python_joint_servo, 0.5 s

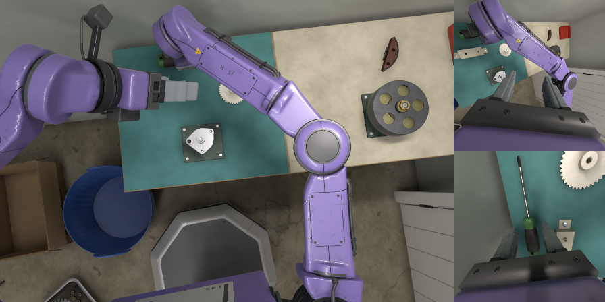R joints 96 16 79 60 65 94 106, 650 -89 44, 15 -1 -99, -99 0 -15, 50. L joints 125 23 86 82 114 79 14, 487 -73 345, 6 -63 -77, -43 -71 55, 56. Torso joints 689. Camera 320 -127 930, 9 -1 -100, -19 -98 -1
right.servo_j([1.668, 0.272, 1.384, 1.050, 1.126, 1.643, 1.852])
right.gripper.move(0.050)
left.servo_j([2.178, 0.396, 1.503, 1.429, 1.985, 1.383, 0.240])
left.gripper.move(0.056)
torso.move(0.689)

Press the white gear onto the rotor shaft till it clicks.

right.servo_j([1.791, 0.527, 1.302, 1.428, 1.030, 1.598, 1.678])
right.gripper.move(0.084)
